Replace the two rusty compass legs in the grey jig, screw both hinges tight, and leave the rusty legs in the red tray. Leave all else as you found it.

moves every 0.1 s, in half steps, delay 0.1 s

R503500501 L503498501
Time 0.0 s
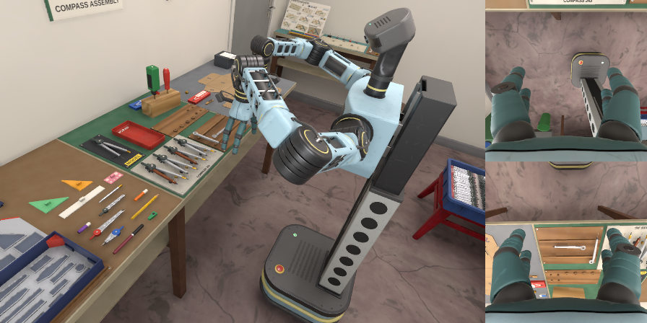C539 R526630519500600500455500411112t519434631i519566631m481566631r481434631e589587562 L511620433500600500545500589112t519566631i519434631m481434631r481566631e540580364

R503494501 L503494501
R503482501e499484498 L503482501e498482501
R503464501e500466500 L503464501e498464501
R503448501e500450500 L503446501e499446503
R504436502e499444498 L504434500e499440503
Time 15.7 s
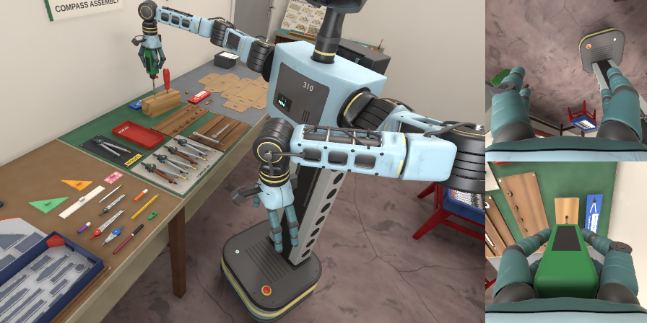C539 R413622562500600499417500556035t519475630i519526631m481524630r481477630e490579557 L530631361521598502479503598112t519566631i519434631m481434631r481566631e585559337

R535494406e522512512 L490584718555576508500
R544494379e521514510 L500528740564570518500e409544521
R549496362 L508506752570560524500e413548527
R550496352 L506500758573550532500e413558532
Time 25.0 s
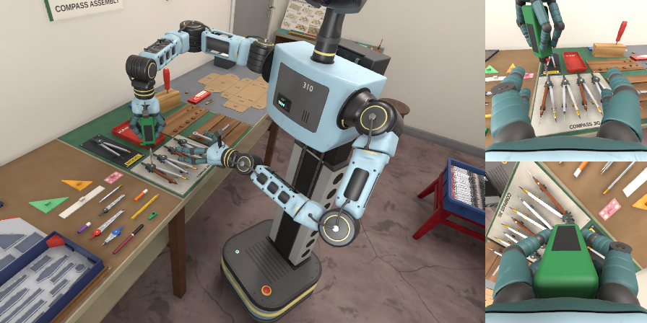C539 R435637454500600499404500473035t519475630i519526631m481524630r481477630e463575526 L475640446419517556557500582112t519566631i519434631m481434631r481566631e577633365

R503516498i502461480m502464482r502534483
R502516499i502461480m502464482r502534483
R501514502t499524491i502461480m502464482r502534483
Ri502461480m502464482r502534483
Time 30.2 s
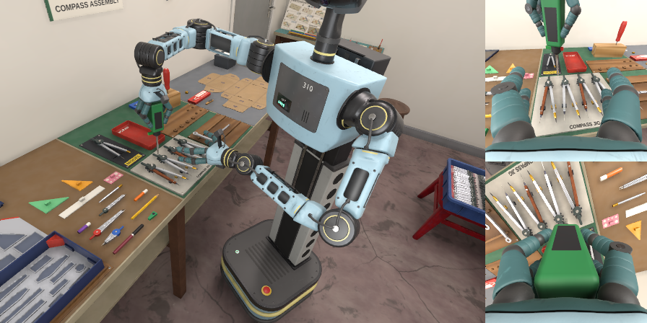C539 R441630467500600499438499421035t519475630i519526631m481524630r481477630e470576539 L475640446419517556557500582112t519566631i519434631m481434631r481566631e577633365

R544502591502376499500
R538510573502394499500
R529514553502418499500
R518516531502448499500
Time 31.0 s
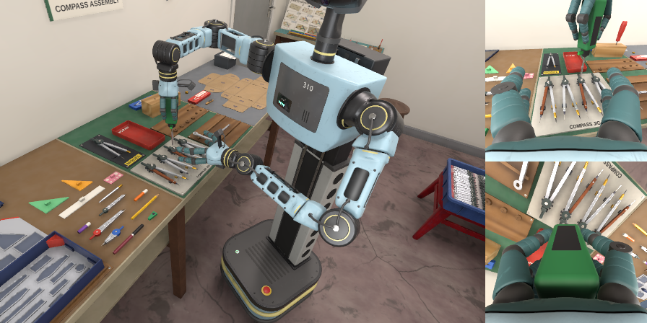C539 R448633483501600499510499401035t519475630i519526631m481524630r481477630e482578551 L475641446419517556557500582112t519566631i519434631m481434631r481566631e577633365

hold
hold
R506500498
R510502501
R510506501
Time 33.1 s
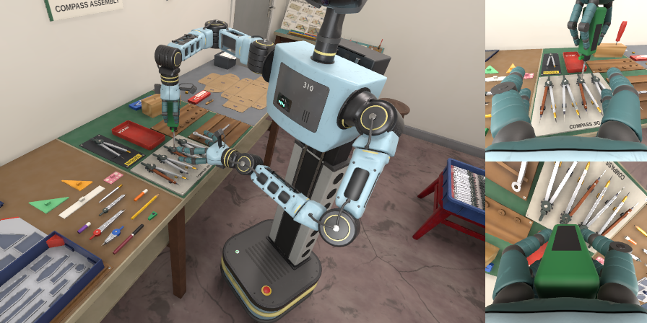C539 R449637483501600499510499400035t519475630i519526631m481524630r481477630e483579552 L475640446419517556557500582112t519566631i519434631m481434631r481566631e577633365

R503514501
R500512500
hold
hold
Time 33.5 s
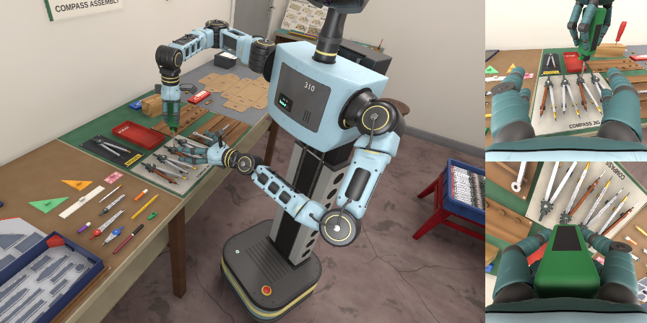C539 R449637483500600500510500400035t519475630i519526631m481524630r481477630e482579552 L475640446419517556557500582112t519566631i519434631m481434631r481566631e577633365

hold
hold
hold
hold
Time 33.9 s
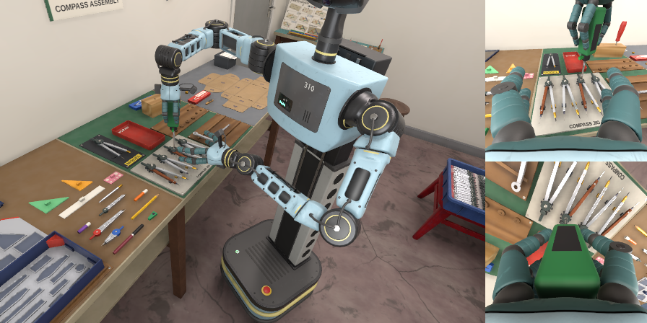C539 R449637483501600500510500400035t519475630i519526631m481524630r481477630e482579552 L475640446419517556557500582112t519566631i519434631m481434631r481566631e577633365

R503512501
hold
hold
hold
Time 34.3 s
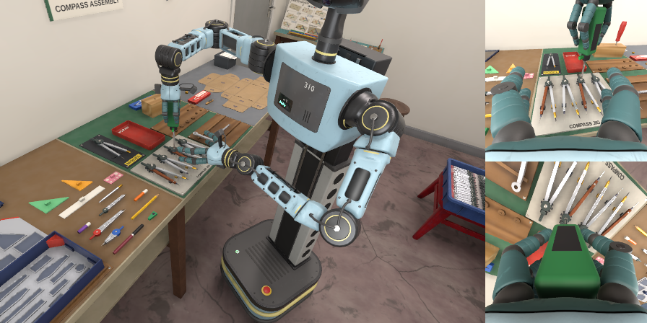C539 R449637483500600500510500400035t519475630i519526631m481524630r481477630e482579552 L475640446419517556557500582112t519566631i519434631m481434631r481566631e577633365

hold
hold
R501512502
hold
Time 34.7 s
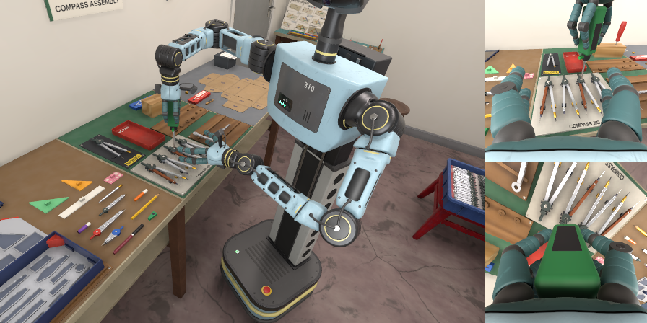C539 R449636483500600500510500400035t519475630i519526631m481524630r481477630e482579552 L475640446419517556557500582112t519566631i519434631m481434631r481566631e577633365

R501514502
hold
R501514502
R501512502
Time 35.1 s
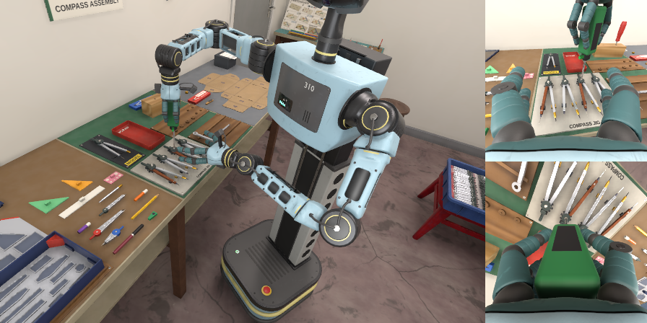C539 R449636483500600500510500400035t519475630i519526631m481524630r481477630e482579552 L475640446419517556557500582112t519566631i519434631m481434631r481566631e577633365

hold
R501514502
hold
hold
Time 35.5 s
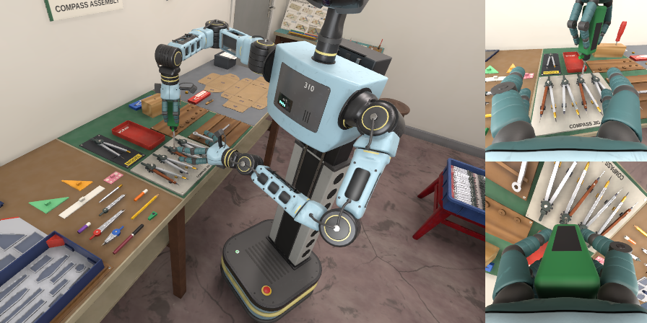C539 R449636483501600500510499400035t519475630i519526631m481524630r481477630e482579552 L475640446419517556557500582112t519566631i519434631m481434631r481566631e577633365

hold
R501512502
R501510502
R501506502
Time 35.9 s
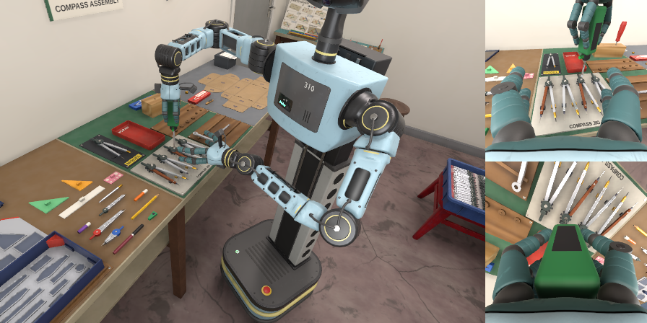C539 R449636483501600500510500400035t519475630i519526631m481524630r481477630e482579552 L475640446419517556557500582112t519566631i519434631m481434631r481566631e577633365

R503504501
R503502501
R503500501
hold
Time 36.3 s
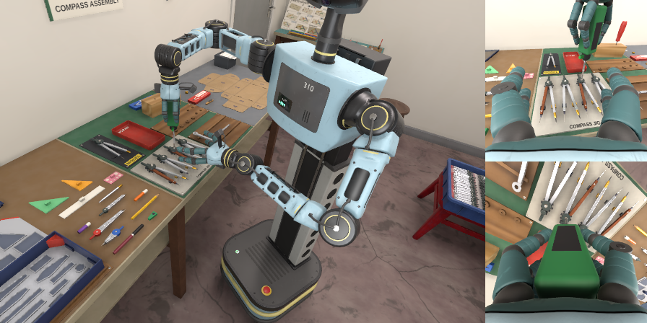C539 R449636483501600500510499400035t519475630i519526631m481524630r481477630e483579552 L475640446419517556557500582112t519566631i519434631m481434631r481566631e577633365

R503498501
R503496501
R503492501
R504486500
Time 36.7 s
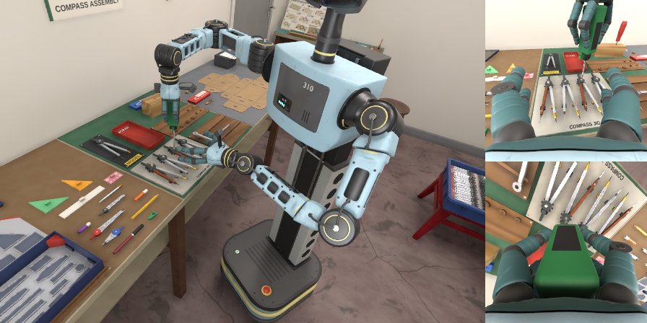C539 R449636483501600500510499400035t519475630i519526631m481524630r481477630e483579552 L475640446419517556557500582112t519566631i519434631m481434631r481566631e577633365

R504476500
R504466500500498500500
R504458495500496500500
R501458480500486500500
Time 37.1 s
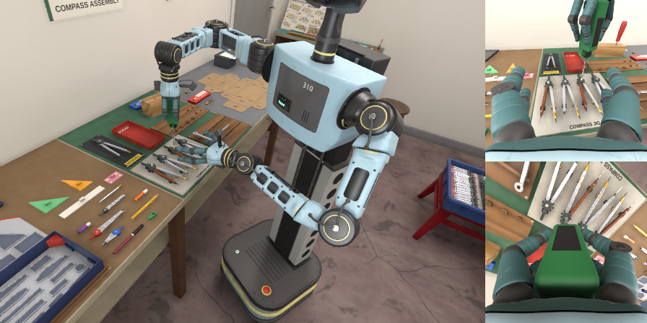C539 R449632483501600499510499401035t519475630i519526631m481524630r481477630e483578552 L475640446419517556557500582112t519566631i519434631m481434631r481566631e577633365

R502460458502474499500
R501470428502454499500
R500480400500438500500
R500488371500424500500
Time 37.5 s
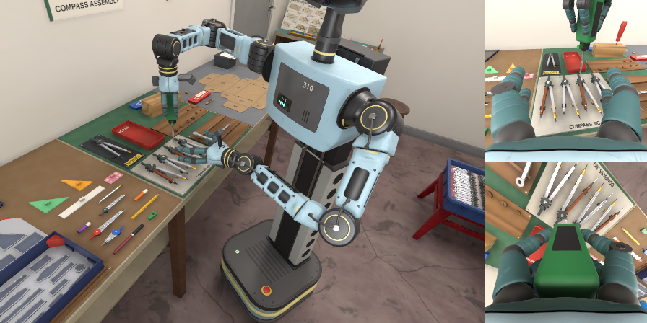C539 R449626476502600500527500404035t519475630i519526631m481524630r481477630e475577544 L475640446419517556557500582112t519566631i519434631m481434631r481566631e577633365

R501494357500418500500e419488381
R502496363500418500500e430490381 L498500504
R501498380498426501500e449490395 L492500505
R503498412498442501500e467496419 L486500511
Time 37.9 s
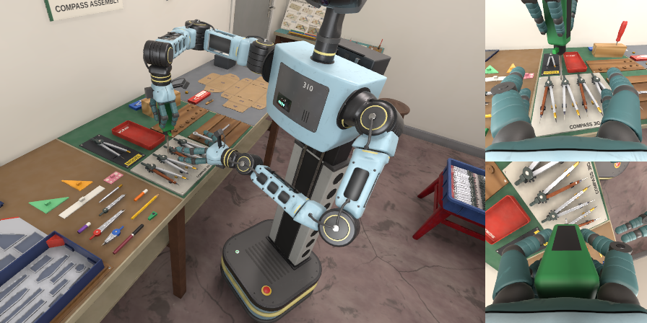C539 R448626453502600502567500426035t519475630i519526631m481524630r481477630e463575525 L474641446419517556557500582112t519566631i519434631m481434631r481566631e576633365

R504498443498460501500e481498448 L485500514
R505496471498478501500e490500470 L482500516
R504496488e496500486 L482500516
R502496496e498500494 L481498515
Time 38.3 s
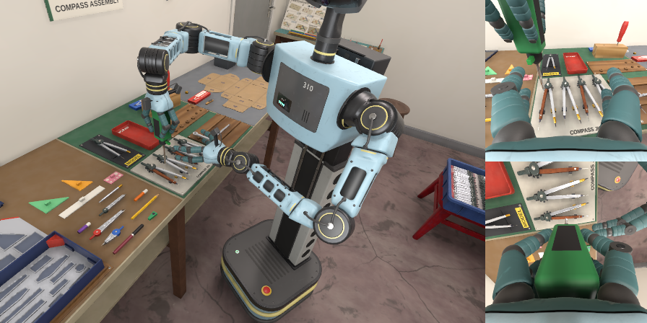C539 R448626444501600502582500443035t519475630i519526631m481524630r481477630e460575518 L471641449419517556557500582112t519566631i519434631m481434631r481566631e573633368

Re500498500 L481498515
L481498515
L483498514
L486498511
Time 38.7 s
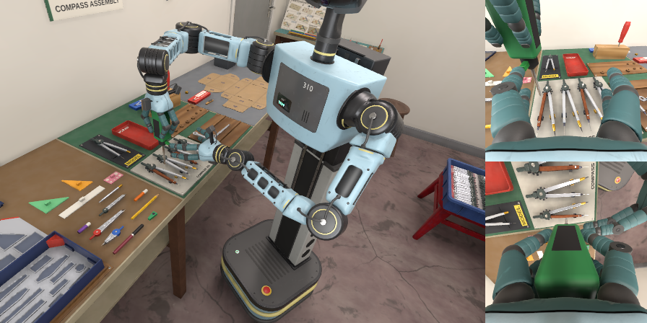C539 R448626443501600501583500444035t519475630i519526631m481524630r481477630e460575518 L467641451419517556557500582112t519566631i519433631m481434631r481566631e569634370

L489498509
L498498504
L506498498
L519498488e511494484
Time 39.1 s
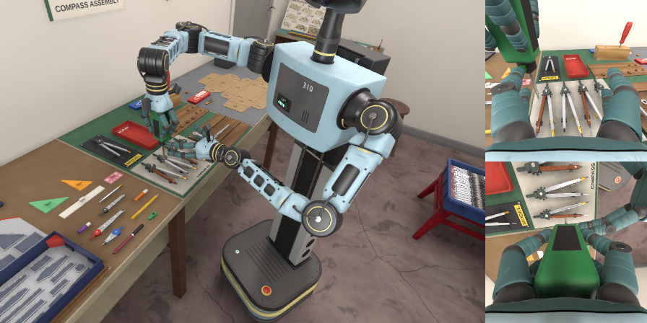C539 R448626443501600501583500444035t519475630i519526631m481524630r481477630e460575518 L466641453419517556557500582112t519566631i519433631m481434631r481566631e568634371

L532500479e522494474
L542500473
L544500472
L537498476
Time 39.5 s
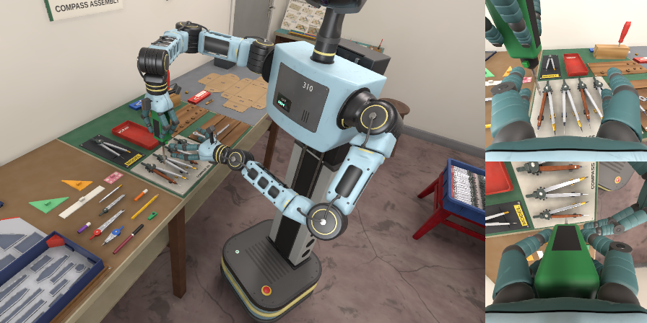C539 R448626443501600501583500444035t519475630i519526631m481524630r481477630e460575518 L470641449419518556557500582112t519566631i519434631m481434631r481566631e573633367

L527498483
hold
hold
hold
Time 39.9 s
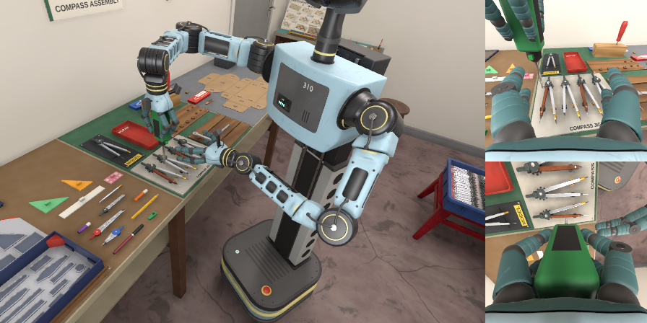C539 R448626443501600501583500444035t519475630i519526631m481524630r481477630e460575518 L474641447419517556557500582112t519566631i519434631m481434631r481566631e576633365

hold
R502494499 L507506500501500497500
R502488499 L511514502502500492500
R502480499 L519526507503500482500
R503474501500502500500 L528530510502500470500
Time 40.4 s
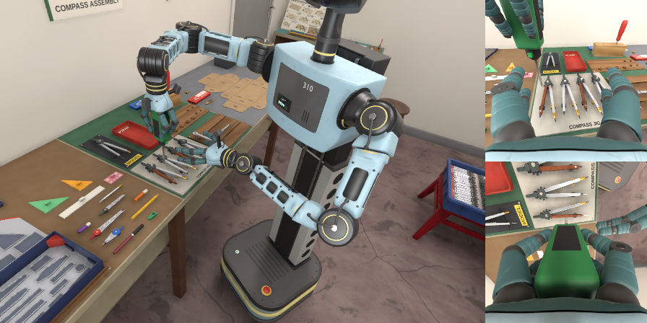C539 R448625443501600501583500444035t519475630i519526631m481524630r481477630e460574518 L475642447420519556557498582112t519566631i519434631m481434631r481566631e576633365

R499472513500514500500 L540522510502500458500
R493474530502528499500 L552510507500502448500e466456462
R486482559502552499500 L563500498496502438500e460440452
R477488586500570500500 L571496485490500433500e458432449
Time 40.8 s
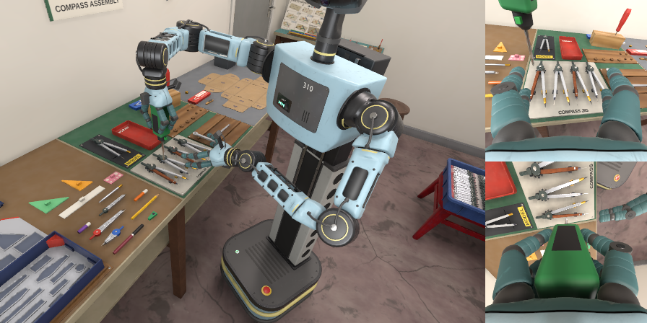C539 R447621446502600501577499436035t519475630i519526631m481524630r481477630e461573521 L481646448426537556555483582112t519566631i519434631m481434631r481566631e573628360

R470494612501586502500 L576496463484498432500e465428449
R466496629501594502500 L579494445480498432500
R463496638502598499500 L577494420474496434500
R461496639502600499500 L574494397471492436500
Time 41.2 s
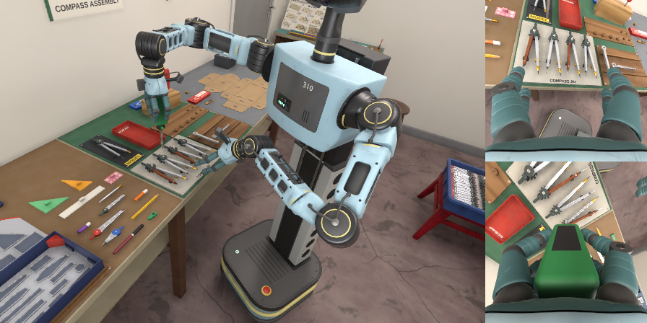C539 R441621464502600500538500407035t519475630i519526631m481524630r481477630e469575537 L494646442446567551544471585112t519566631i519434631m481434631r481566631e568616351

R461496639502600499500 L568494373465488439500
R464496640501600502500 L564496352462484441500e515426453
R465496641501600502500 L558496335460480442500e525428453
R465498641500600500500 L552496322458476446500e531434459
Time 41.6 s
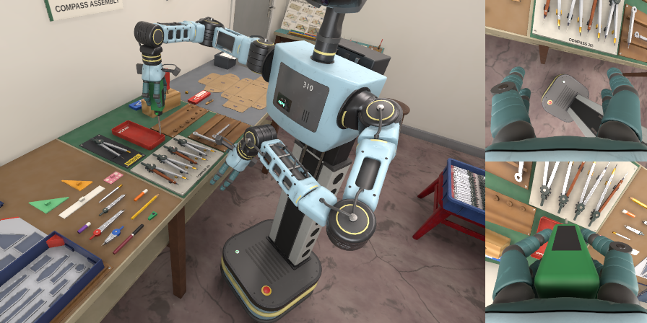C539 R434621488502600499480499402035t519475630i519526631m481524630r481477630e481577550 L505647420470590533528475593112t519566631i519434631m481434631r481566631e572605343

R465498641502600499500 L548494312459470451500e539442465
R464496640502598499500 L544496305460464457500e545450471
R466496639503598501500 L545496307463458462500e552456474
R466496639503598501500 L545494314467454467500e551464479
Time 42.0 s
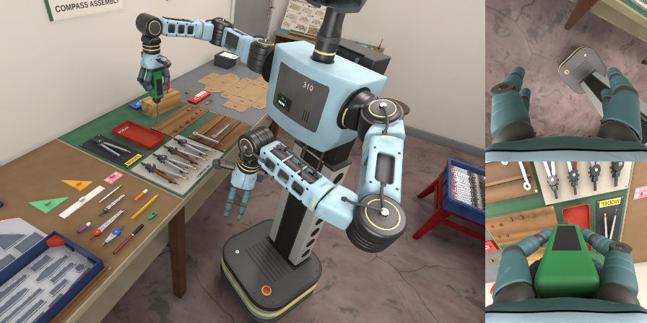C539 R428621512502600498430500429035t519475630i519526631m481524630r481477630e490578557 L514646389493599509506492599112t519566631i519434631m481434631r481566631e580596337

R466496639501600502500 L549478328471448473500e555464481
R466496639501600502500 L554450344475446480500e559458484
R464496637501600502500 L560392368481444489500e566442484
R466496636503598501500 L567340393488446496500
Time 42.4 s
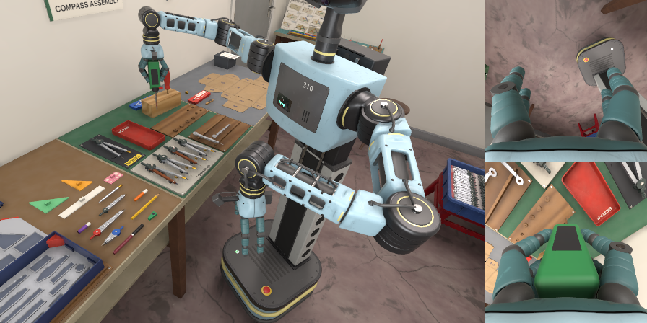C539 R422621535500600497402500479035t519475630i519526631m481524630r481477630e494578559 L522642361508600494477508597112t519566631i519434631m481434631r481566631e590589334

R468496628503598501500 L572310423496450505500
R470496619503594501500e488498493 L573310451504458509500e571428499
R476500596501582502500e478500488 L569334475509466513500e565438506
R482504571501564502500 L560364490509476513500
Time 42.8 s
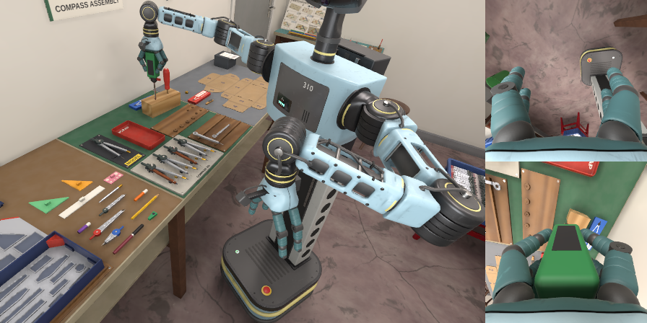C539 R416621556500600497406500535035t519475630i519526631m481524630r481477630e491578558 L533612348507600494451508587112t519566631i519434631m481434631r481566631e603577334

R489506543503540501500 L546404497508484512500
R494504520503522501500 L531438499505490508500
L516468499
L509486499
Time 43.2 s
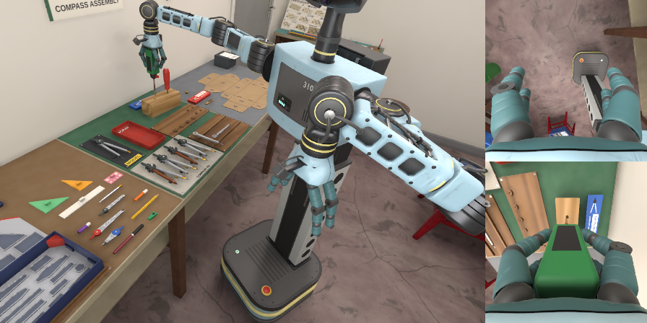C539 R414622564499600498417500556035t519475630i519526631m481524630r481477630e490578557 L540596348500600499443501582112t519566631i519434631m481434631r481566631e608574335

hold
L504498500
hold
L504500500501500502500
hold
